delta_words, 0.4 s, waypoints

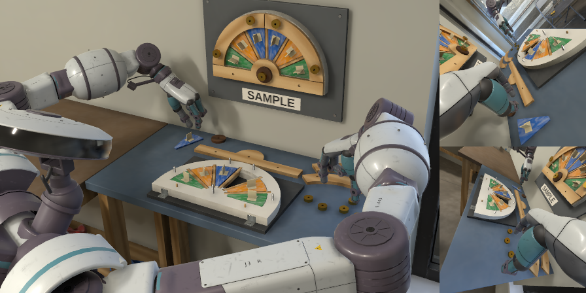R 263 804 1242, 0 100 1, -56 -1 83, 60, tips 21 3 154, 21 113 155, 9 54 93. L -124 823 1677, 25 96 9, -80 16 57, 4, tips 21 -40 153, 24 -76 154, 9 -54 93. Camera 1755, -2 48 88, 100 5 0

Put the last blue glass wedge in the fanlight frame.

R down 1t500500500i500500500m500500500 L left 22 down 28 away 46 tipaway 2 ccw 7 tipright 1 open 1t500500500i500500500m499500500
